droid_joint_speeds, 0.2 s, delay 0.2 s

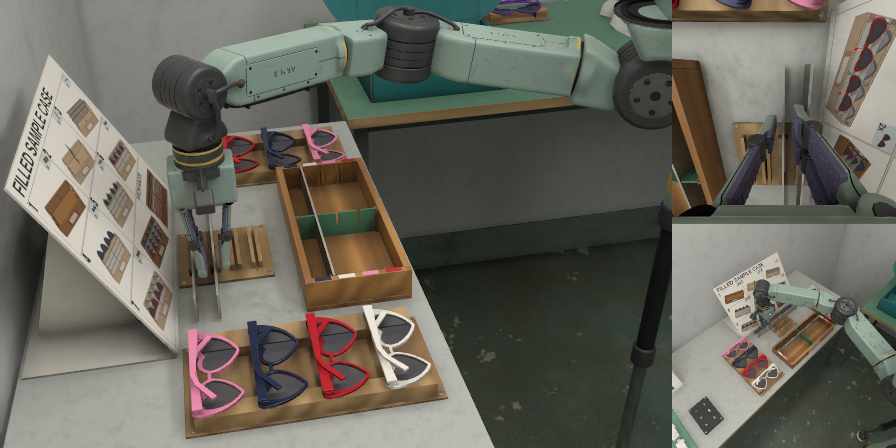R joints 8 98 -89 58 -83 95 -54, 840 237 62, 0 0 -100, 97 25 0, 18. Torso joints 618. Base. Camera 583 1171 693, 8 -85 -52, -100 -7 -3

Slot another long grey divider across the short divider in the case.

[0.01, -0.02, -0.01, 0.03, -0.01, -0.03, 0.02, 0.85, 0.000, 0.000, 0.000, 0.00]
